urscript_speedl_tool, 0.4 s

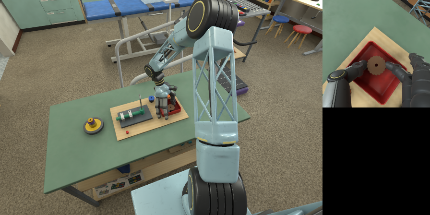R 59 791 670, 36 89 -26, -54 -3 -84, 46, tips 0 -35 175, 30 97 176, 0 34 178, -30 96 176. Base. Head -20 50. Camera 1629, 0 77 64, 100 0 0

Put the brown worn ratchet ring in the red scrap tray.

speedl(in_tool([0.001, 0.000, -0.002, 0.00, 0.00, 0.00]), a=5)
rq_move(175)
set_thumb([0.000, -0.026, 0.005])
set_index([0.000, 0.000, 0.000])
set_middle([0.000, 0.043, 0.010])
set_ring([0.000, 0.000, 0.000])
set_base([0.000, 0.000, 0.000])
set_head([0.00, 0.00])
